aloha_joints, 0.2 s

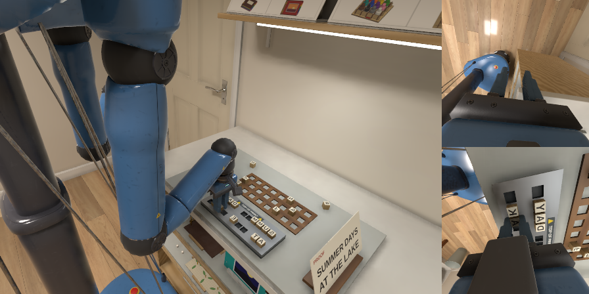R joints -15 -13 120 0 -107 -74, 341 -146 889, 0 0 -100, 100 -1 0, 19. L joints 55 -7 121 0 -113 -145, 249 459 919, 0 0 -100, 100 0 0, 34. Torso joints 751. Base. Camera -104 -613 1502, 59 63 -51, 75 -66 4
[0.967, -0.128, 2.105, 0.005, -1.979, -2.533, 0.36, -0.260, -0.223, 2.096, 0.004, -1.874, -1.300, 0.20, 0.751, 0.000, 0.000, 0.000]

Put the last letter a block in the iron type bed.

[0.966, -0.128, 2.105, 0.005, -1.979, -2.533, 0.36, -0.258, -0.227, 2.099, 0.005, -1.865, -1.301, 0.36, 0.751, 0.000, 0.000, 0.000]
